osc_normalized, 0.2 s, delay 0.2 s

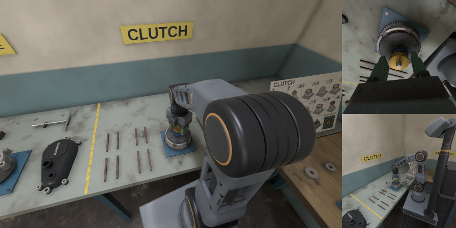R 374 -56 111, 0 -1 -100, -91 -42 0, 55. Base. Head -23 46. Camera 14 135 611, 64 -28 -72, -39 -92 0

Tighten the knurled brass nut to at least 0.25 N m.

[0.000, 0.000, 0.000, -0.004, -0.002, 0.342, 0.68, 0.000, 0.000, 0.000, 0.000, 0.000]
